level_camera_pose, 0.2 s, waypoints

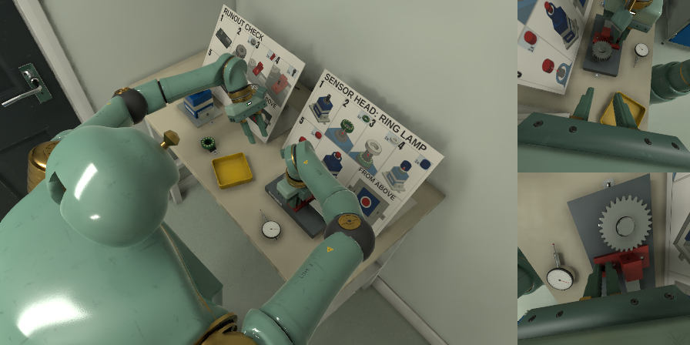R 109 930 561, 1 100 0, 81 0 59, 9. L 0 834 731, 36 82 -45, -78 0 -63, 35. Base. Camera 1827, 0 81 58, 100 0 0
R527733390501600500581500559009 L500709433536582455422500437035 B500500500

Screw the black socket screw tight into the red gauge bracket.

R527733390501600500599499515000 L500708433536582455422500437035
